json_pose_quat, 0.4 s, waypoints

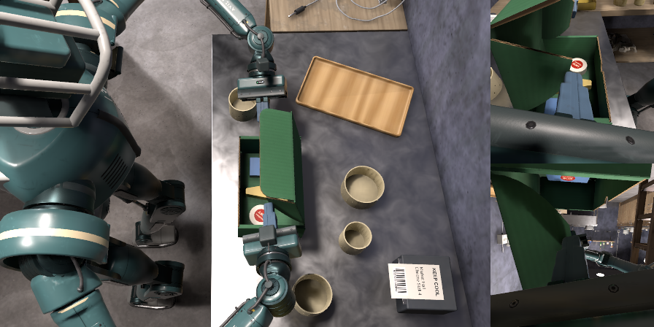R 432 -101 1017, 1 93 -37, -96 -9 -26, 0. L 431 98 1016, 1 -93 -38, -97 9 -24, 0. Base. Camera 363 -421 1971, 2 41 -91, 100 -3 1
{"right": {"position": [0.432, -0.101, 1.017], "rotation": [0.450, -0.659, 0.502, 0.334], "gripper": 0.000}, "left": {"position": [0.431, 0.098, 1.016], "rotation": [0.337, 0.507, -0.657, 0.445], "gripper": 0.000}, "base": [0.000, 0.000, 0.000]}

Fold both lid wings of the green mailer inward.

{"right": {"position": [0.434, -0.151, 1.017], "rotation": [0.452, -0.657, 0.501, 0.336]}, "left": {"position": [0.433, 0.149, 1.017], "rotation": [0.338, 0.505, -0.658, 0.444]}}
